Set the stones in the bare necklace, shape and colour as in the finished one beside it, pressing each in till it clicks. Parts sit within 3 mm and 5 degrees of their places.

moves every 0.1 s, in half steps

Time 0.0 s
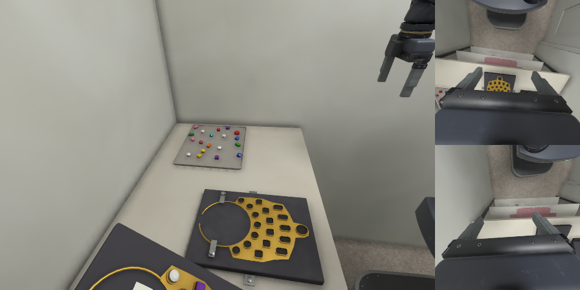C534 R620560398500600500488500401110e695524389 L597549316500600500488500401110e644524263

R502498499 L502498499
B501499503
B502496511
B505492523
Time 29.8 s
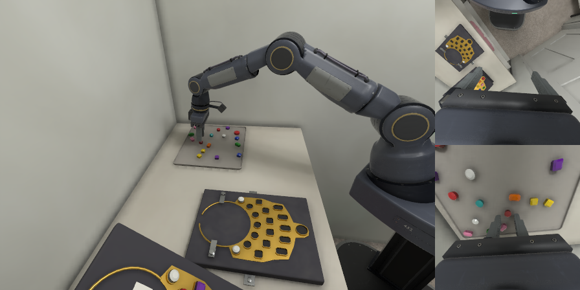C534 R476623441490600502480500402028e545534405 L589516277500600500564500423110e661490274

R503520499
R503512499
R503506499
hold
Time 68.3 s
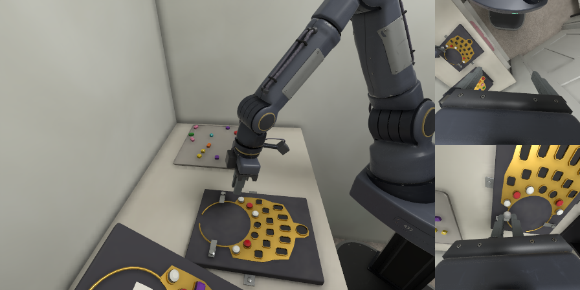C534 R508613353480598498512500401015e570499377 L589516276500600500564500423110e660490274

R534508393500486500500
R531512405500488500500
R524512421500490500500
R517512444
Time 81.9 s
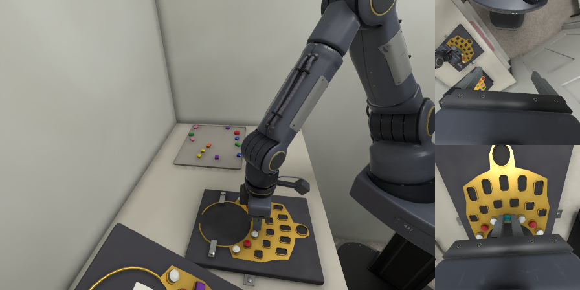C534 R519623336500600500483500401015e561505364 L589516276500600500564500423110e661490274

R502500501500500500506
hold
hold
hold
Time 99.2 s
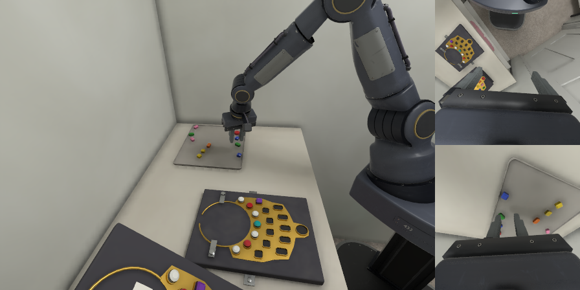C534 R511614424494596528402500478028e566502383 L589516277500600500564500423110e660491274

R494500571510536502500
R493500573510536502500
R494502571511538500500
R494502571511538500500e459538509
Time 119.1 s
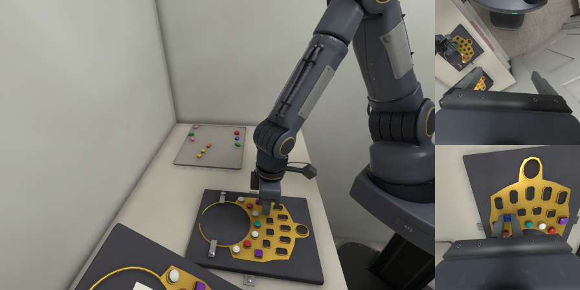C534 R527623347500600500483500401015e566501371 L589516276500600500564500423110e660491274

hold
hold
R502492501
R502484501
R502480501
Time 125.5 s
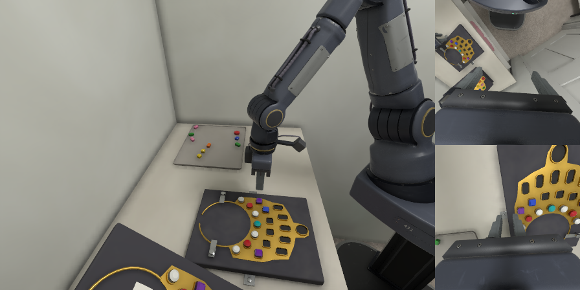C534 R524615366500600500477500403023e573497381 L589516277500600500564500423110e660490274

R488492606500514500500
R488494606500512500500
R489496608502512501500
R490498606502512501500
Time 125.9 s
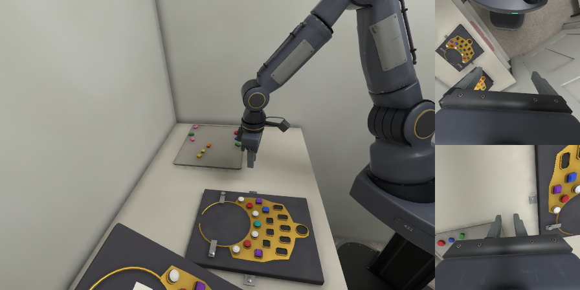C534 R521614390500600500468500405028e574497387 L589516277500600500564500423110e660490274

R489500604500512500500
R489502604500512500500
R489504608502514501500
R489504608502514501500
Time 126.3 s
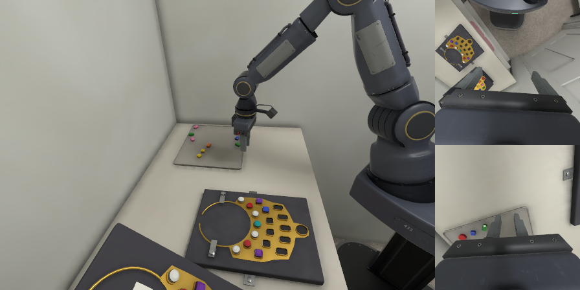C534 R519615413500600500459500409028e571501392 L589516277500600500564500423110e660490274

R489506604500512500500
R488510606500512500500
R490512602502512501500
R491512589501510503500
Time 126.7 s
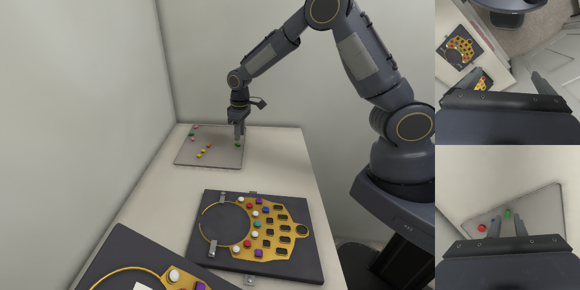C534 R516618435500600500451500413028e564507398 L589516277500600500564500423110e660490274

R492514577501508503500
R495514554500506500500
R498512532
R500506515
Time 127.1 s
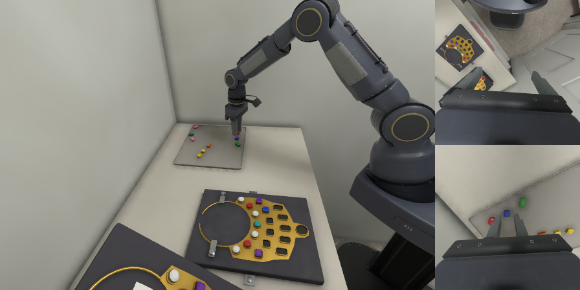C534 R514621446500600499448500415028e560514403 L589516277500600500564500423110e661490274

hold
hold
hold
R503510499502502501500
R504524500502504501500
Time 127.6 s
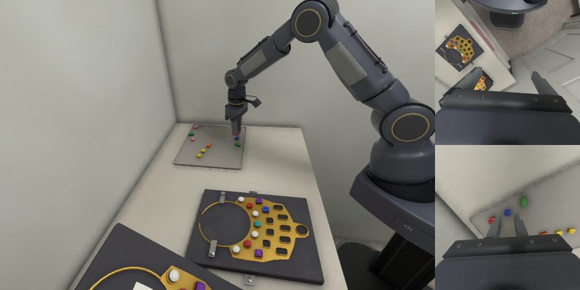C534 R514622446500600500447500415028e559514403 L589516276500600500564500423110e661490274

R504526500500504500500
R503520499
R503512499
R503506499
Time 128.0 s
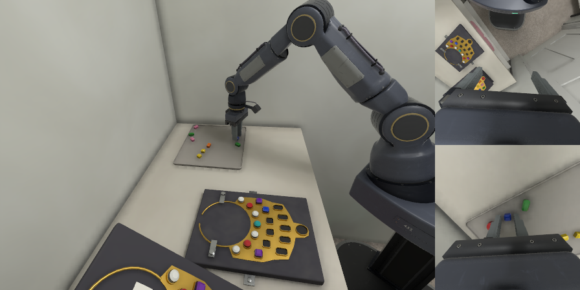C534 R515627446500600500446500416028e557517404 L589516277500600500564500423110e660490274

R503502499
hold
hold
R502498501500500500472
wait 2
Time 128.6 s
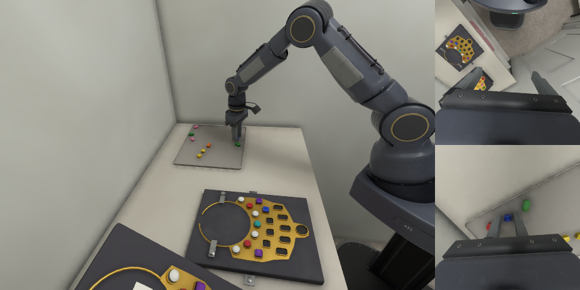C534 R515627446500600500446500416028e557517404 L589516277500600500564500423110e661490274

hold
hold
hold
hold
hold
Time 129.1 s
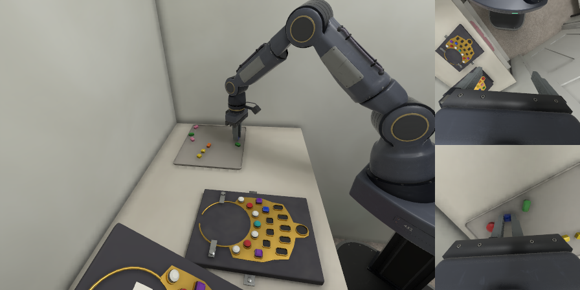C534 R515627446500600500446500416015e557517404 L589516277500600500564500423110e660490274

R503484499
R502470494
R504460476499498502500
R506458450
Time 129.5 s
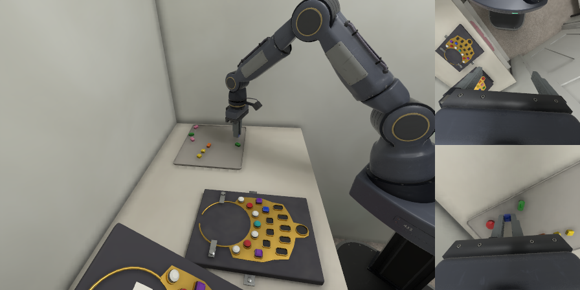C534 R515621442499600500447500415015e559514402 L589516277500600500564500423110e661490274

R507462425500494500500
R510470404501490498500
R509476395500490500500
R510480394500490500500
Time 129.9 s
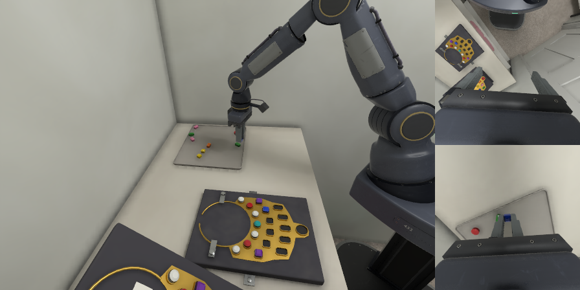C534 R516615421500600500452500412015e566505395 L589516276500600500564500423110e660490274

R509484389498488499500
R509488391498488499500
R509490391500490500500
R509490391500490500500
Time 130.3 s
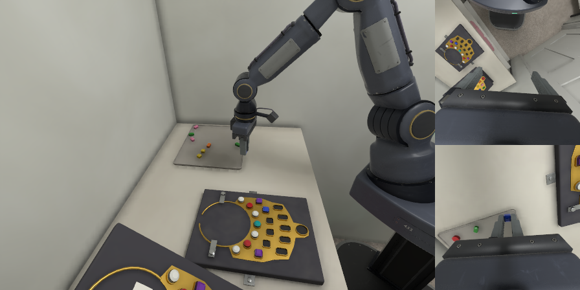C534 R518613398500600500460500409015e572499389 L589516277500600500564500423110e660490274

R511492390500490500500
R511494392500490500500e506494485
R509496391498490499500
R508496393498490499500
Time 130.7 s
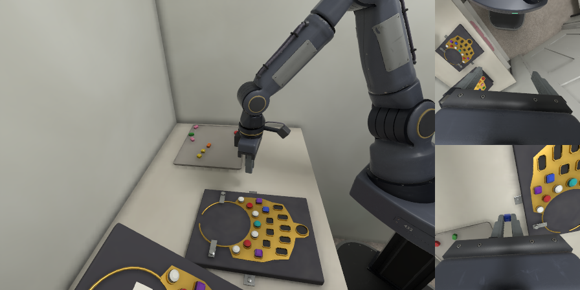C534 R519612374500600500467500406015e573498385 L589516277500600500564500423110e660490274

R510498394499488502500
R511500392499488502500
R511502392500490500500
R508504393500490500500
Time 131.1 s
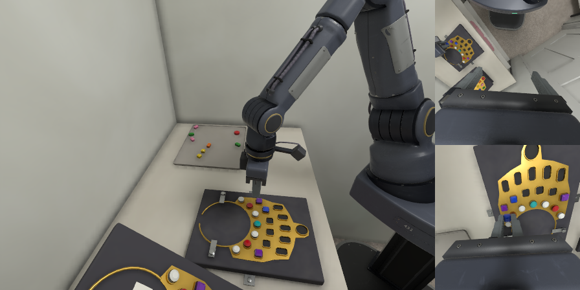C534 R521613350500600501475501403015e571498377 L589516276500600500564500423110e660490274

R507506395500490500500
R508508393498490499500
R509510406498490499500
R507512425499492502500
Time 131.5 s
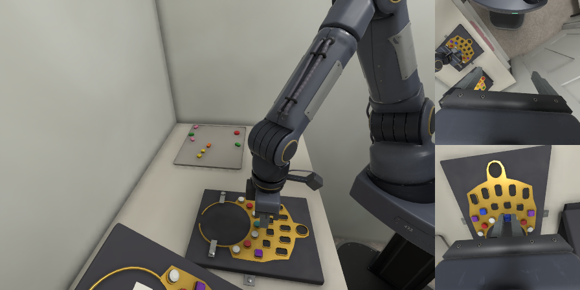C534 R522615329500600500482500402015e566501366 L589516276500600500564500423110e660490274

R506514444
R504512465
R502506486
R502500496498498499500
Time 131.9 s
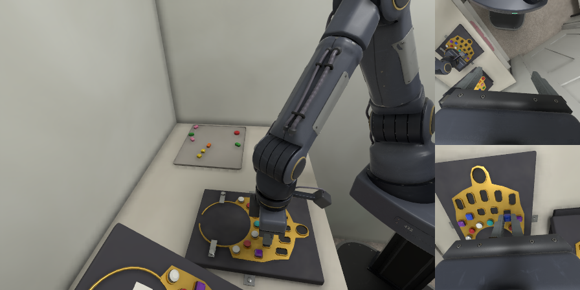C534 R523617322500600500483500401015e564503360 L589516276500600500564500423110e661490274

hold
R501498503500500500500
R502500501
R504510502
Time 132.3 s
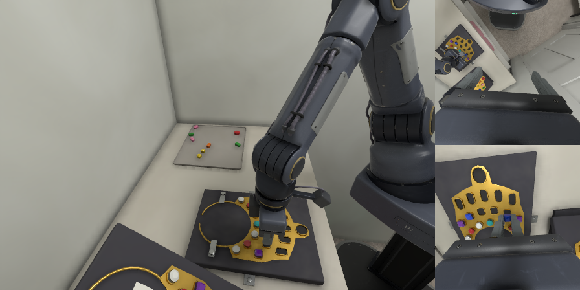C534 R523618322500600500483500401015e564503360 L589516276500600500564500423110e661490274

R504520502
R503522503
R502518501
R502516501
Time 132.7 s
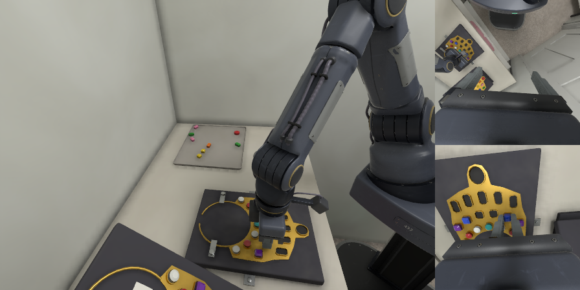C534 R523622323500600500483500401015e562505358 L589516276500600500564500423110e661490274

R502516501
R502520501
R502528501
R502528501
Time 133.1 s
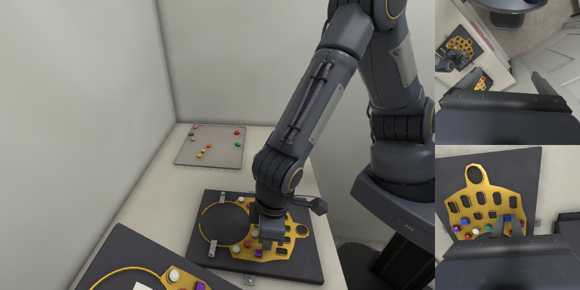C534 R523623323500600500483500401015e561506357 L590516277500600500563500423110e661490274

hold
hold
hold
R501514503
R501500503
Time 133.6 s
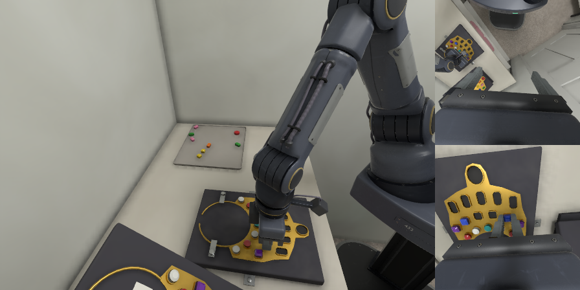C534 R523623323500600500483500401015e561506357 L590516276500600500564500423110e660490274

R502498501
R502496501
hold
hold
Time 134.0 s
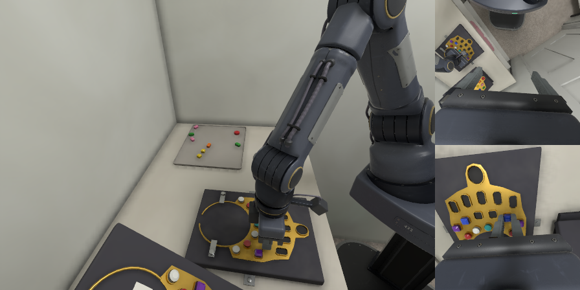C534 R523623323500600500483500401015e562506358 L589516276500600500564500423110e660491274

hold
R502498501
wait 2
R502492501
R502486501
R502482501
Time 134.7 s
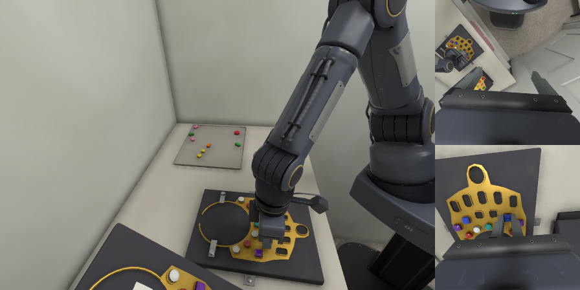C534 R523622323500600500483500401015e562505358 L589516276500600500564500423110e661490274

R502482501
R502484501
R502484501
R502488501
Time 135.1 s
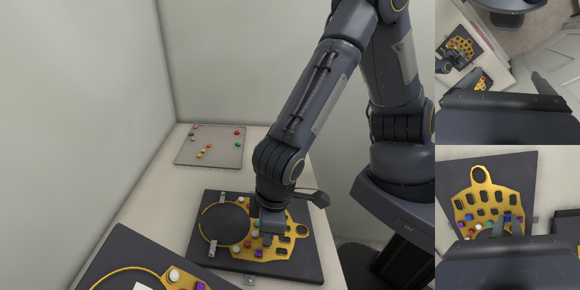C534 R523618323500600500483500401015e564503360 L589516276500600500564500423110e661490274

hold
R503496499
hold
R502498501
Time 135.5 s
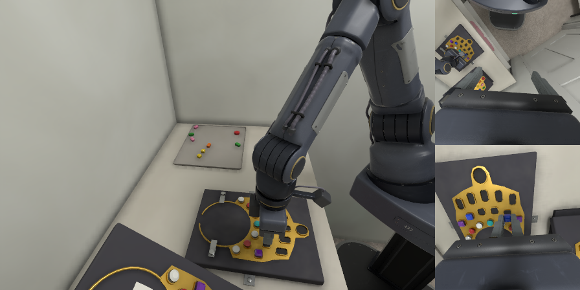C534 R523617323500600500483500401015e564503360 L589516276500600500564500423110e661490274

hold
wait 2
R502512501
R503524499
R502524501
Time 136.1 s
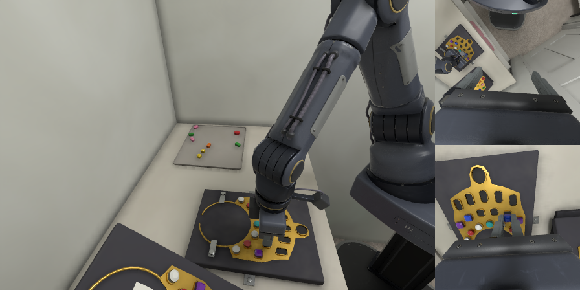C534 R523620323500600500483500401015e563504359 L589516276500600500564500423110e661490274

R502516501
R504510502
R503506499500500500510
R502504501500500500506
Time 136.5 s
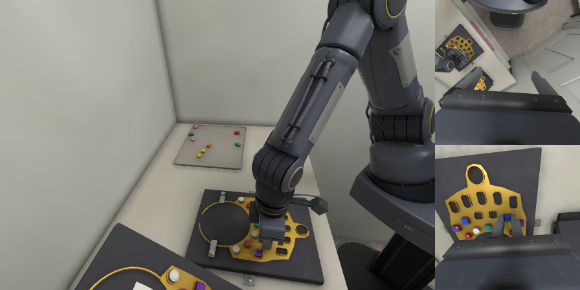C534 R523623323500600500483500401015e562506358 L589516276500600500564500423110e661490274

R502500501
hold
hold
R502496501
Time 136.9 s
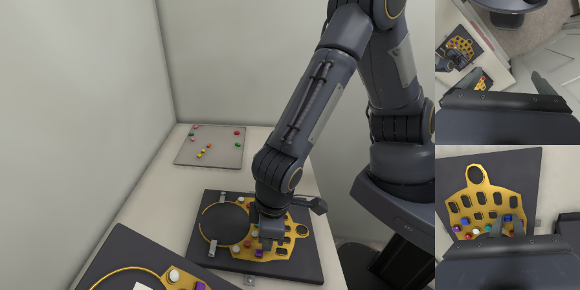C534 R523623323500600500483500401021e562506358 L589516276500600500564500423110e661490274

R502494501500500500479
hold
R502496501
hold
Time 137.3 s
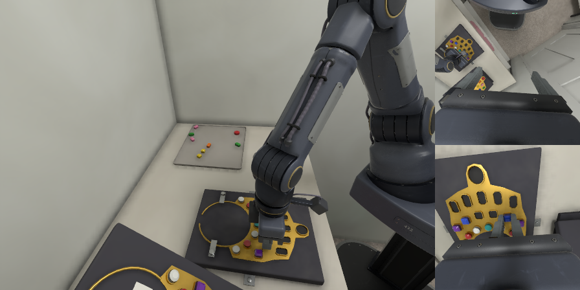C534 R523622323500600500483500401015e562505358 L589516276500600500564500423110e661490274

hold
hold
R502504501
R502512501
R502518501
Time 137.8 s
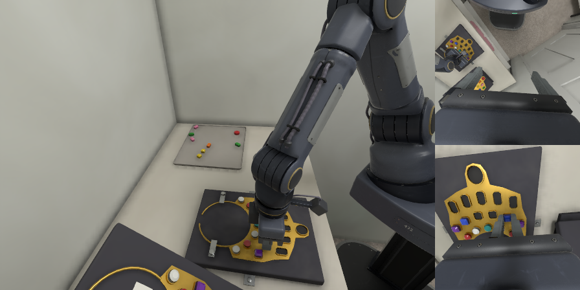C534 R523623323500600500483500401015e561506357 L590516276500600500564500423110e661490274

R502524501
R502526501
hold
hold
hold
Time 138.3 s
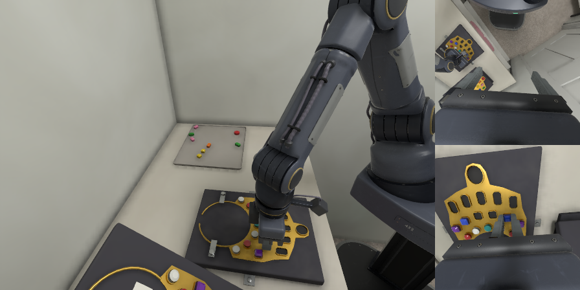C534 R523623323500600500483500401015e561506357 L590516276500600500564500423110e660490274

R502514501
R502502501
R502498501
R502496501
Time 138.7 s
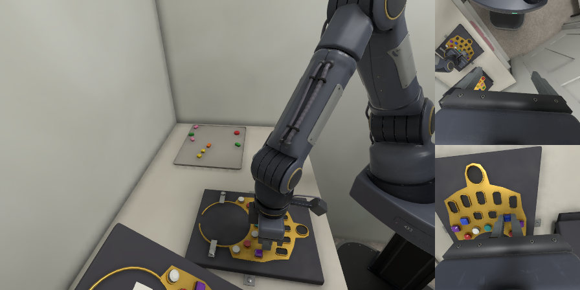C534 R522623323500600500483500401015e561506357 L589516276500600500564500423110e660491274

hold
hold
hold
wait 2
R502492501
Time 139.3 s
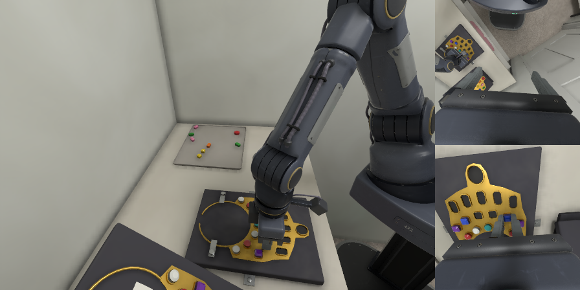C534 R523623323500600500483500401015e562506358 L589516276500600500564500423110e660490274

R502484501
R502480501
R502482501
R502484501
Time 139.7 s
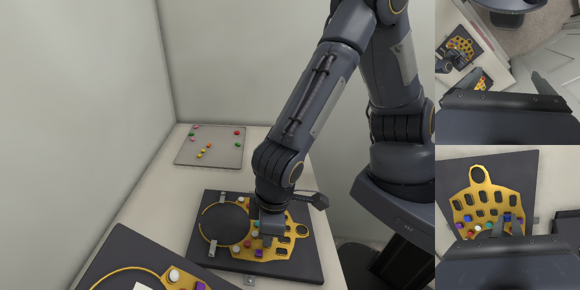C534 R523620323500600500483500401015e563504359 L589516276500600500564500423110e661490274

R502486501
R503490499
R503492499
hold
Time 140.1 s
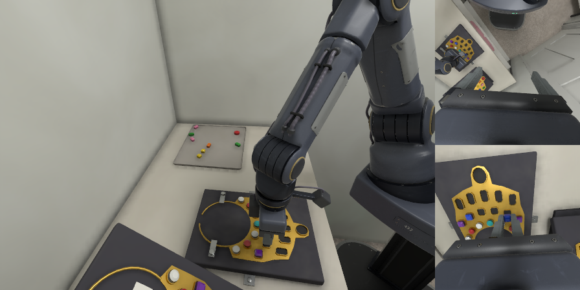C534 R523617323500600500483500401015e564503360 L589516276500600500564500423110e661490274

hold
hold
R502512501
R502526501
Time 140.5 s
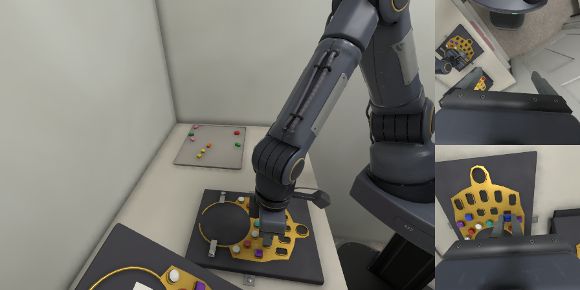C534 R523619323500600500483500401015e564504359 L589516276500600500564500423110e661490274

R501526503
R501518503
R504510502
R503506499501500503510
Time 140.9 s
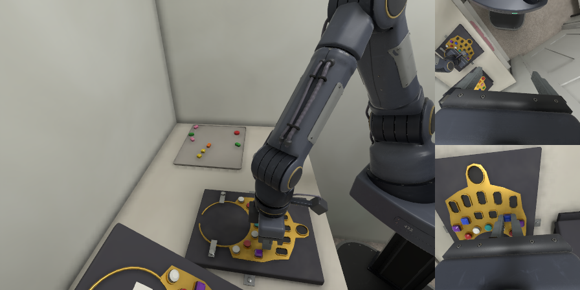C534 R523623323500600500483500401015e562505358 L589516276500600500564500423110e661490274

R502504501502500501507
R502502501500500500500
hold
hold
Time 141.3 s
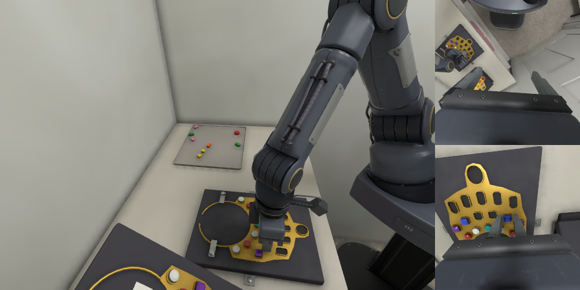C534 R523623323500600500483500401022e562506357 L589516276500600500564500423110e661490274

hold
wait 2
R502488501
R502478501500500500478
R502480501
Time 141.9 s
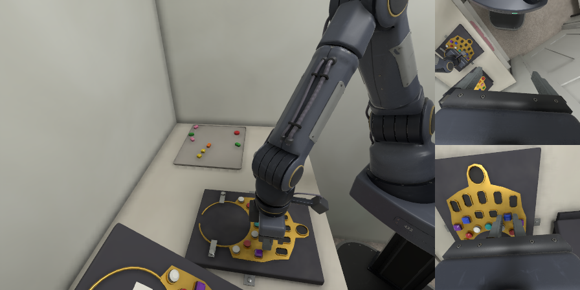C534 R523621323500600500483500401022e563505358 L589516276500600500564500423110e661490274

hold
hold
hold
hold
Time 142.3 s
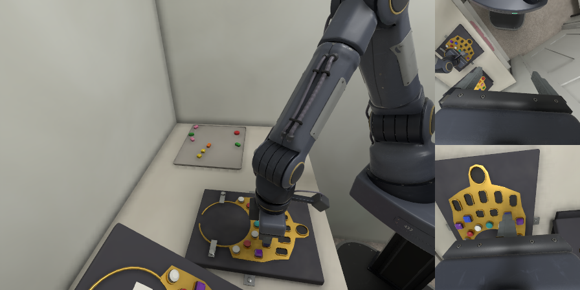C534 R523620323500600500483500401000e563504358 L589516276500600500564500423110e661490274

hold
R502502501
R502504501
R502506501
hold
